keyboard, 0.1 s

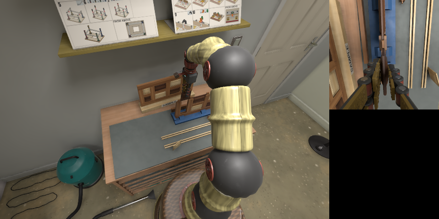R 142 661 647, 1 100 -1, 33 -1 -94, 13. Camera 947, 0 79 61, 100 0 0

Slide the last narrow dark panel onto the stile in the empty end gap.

> f5 x6
